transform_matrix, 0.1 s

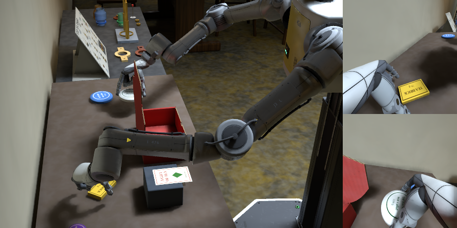R 701 -233 88, 6 40 -91, 99 -15 0, 64, tips 10 -4 134, 16 105 136, 7 48 68, -11 46 61. L 783 307 48, -16 -36 -92, -91 42 0, 59, tips 10 0 134, 16 -103 136, 7 -47 80, -11 -43 72. Base. Camera 586 1376 948, -3 -86 -51, -100 3 1
right matrix: 0.141 0.988 0.058 0.701 0.904 -0.152 0.400 -0.233 0.404 -0.004 -0.915 0.088; gripper: 0.064; thumb: 0.010 -0.004 0.134; index: 0.016 0.105 0.136; middle: 0.007 0.048 0.068; ring: -0.011 0.046 0.061
left matrix: -0.385 -0.908 -0.164 0.783 -0.835 0.418 -0.357 0.307 0.393 0.000 -0.920 0.048; gripper: 0.059; thumb: 0.010 0.000 0.134; index: 0.016 -0.103 0.136; middle: 0.007 -0.047 0.080; ring: -0.011 -0.043 0.072
base: 0.000 0.000 0.000

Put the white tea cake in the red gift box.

right matrix: 0.183 0.981 0.065 0.655 0.898 -0.194 0.396 -0.229 0.401 -0.014 -0.916 0.110; gripper: 0.049; thumb: 0.010 0.014 0.136; index: 0.016 0.088 0.138; ring: -0.011 0.046 0.060
left matrix: -0.384 -0.909 -0.164 0.783 -0.836 0.418 -0.356 0.307 0.392 0.000 -0.920 0.048; index: 0.016 -0.102 0.136
